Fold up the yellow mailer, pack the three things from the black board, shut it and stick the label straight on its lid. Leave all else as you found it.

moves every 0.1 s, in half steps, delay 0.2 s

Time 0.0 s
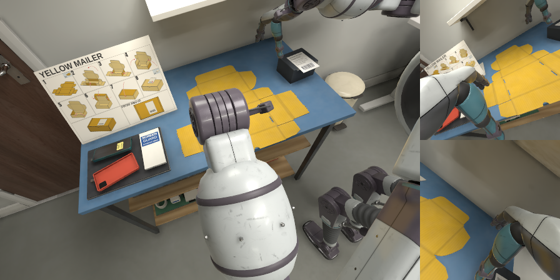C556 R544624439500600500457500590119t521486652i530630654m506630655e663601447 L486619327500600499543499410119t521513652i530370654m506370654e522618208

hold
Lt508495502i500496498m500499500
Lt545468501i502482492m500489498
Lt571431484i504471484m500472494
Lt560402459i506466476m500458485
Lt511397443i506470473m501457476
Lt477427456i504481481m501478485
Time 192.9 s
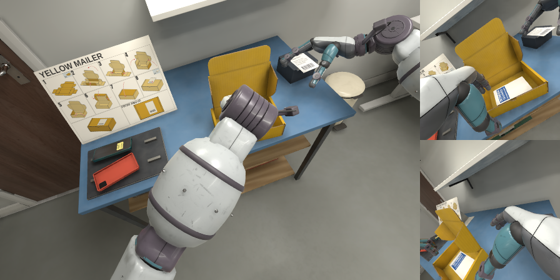C556 R561621391426556463455500589119t521486652i530629654m505630654e661607286 L502627338499600504526504404087t521496653i529388655m506388654e442603220

L388498471498492499500
L387500474497492501500
L387502479497492501500
L386504481500490500500e460468447
L385504482500490500500e462466448
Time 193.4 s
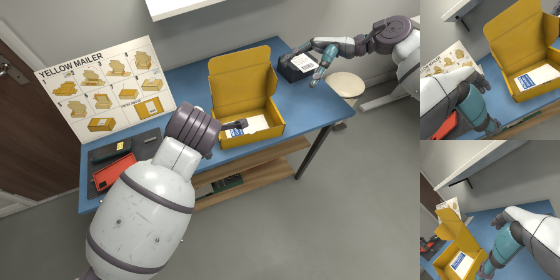C556 R561622391426556463455500589119t521486652i530629654m505630654e661607286 L474626330500600503533503406087t521496653i529388655m506388654e429597204

L387506483500492500500e466468452
L386504485500492500500e473470457
L386508487498492499500e478474462
L387508489500490500500e480474467
L386510491500490500500
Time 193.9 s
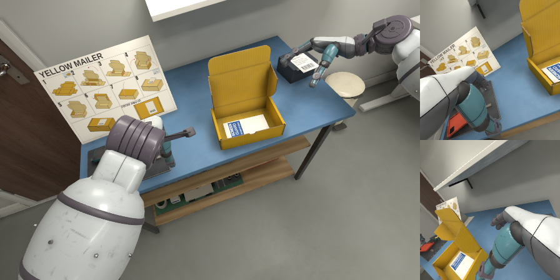C556 R561622391426556463455500590119t521486652i530629654m505630654e661607286 L446628326500600502540502408088t521496653i529388655m506388654e420589191

L386514491500492500500
L386512491500492500500
L388518492499492502500
L390522493499490502500
L401534496500492500500
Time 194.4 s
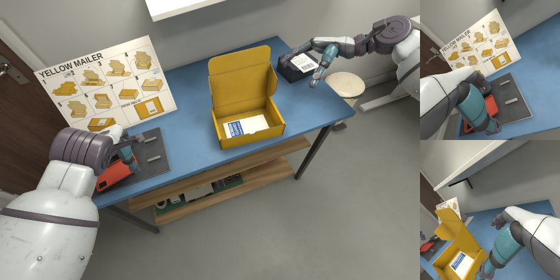C556 R561622391426556463455500590119t521486652i530629654m505630654e661607286 L418631324500600501546500411088t521496653i529388655m506388654e416584185

L420540498502494501500
L452530499
hold
L500500500
hold
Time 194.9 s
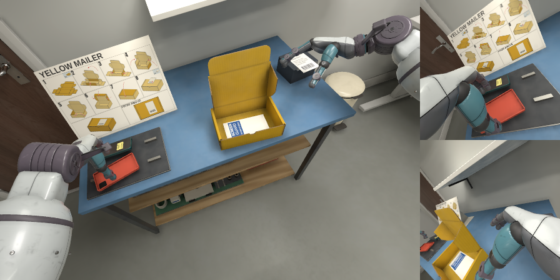C556 R561622391426556463455500590119t521486652i530629654m505630654e661607286 L396638323501600500551500414088t521496653i529388655m506388654e415584184

hold
hold
hold
hold
hold
hold
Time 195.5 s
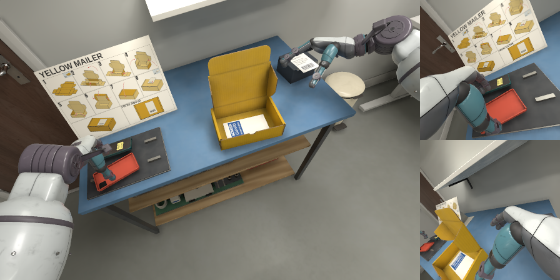C556 R561622391426556463455500589119t521486652i530629654m505630654e661607286 L396638323500600501551501414088t521496653i529388655m506388654e415584184

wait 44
L497520497t500499500i500501500m500501500e499498497
L494540493
L494548493
L497540497
L500532500500500500500
L500528500
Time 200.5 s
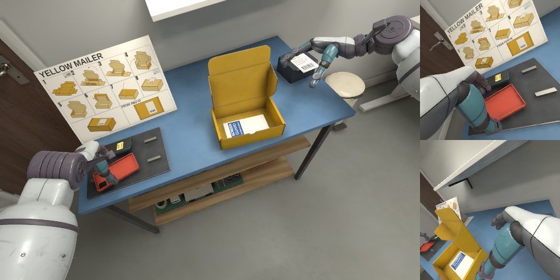C556 R561622391426556463455500589119t521486652i530629654m505630654e661607286 L395646322500600500551500414086t521495653i529389655m506388654e416585183

L501526498
L500522500
hold
hold
L500500500
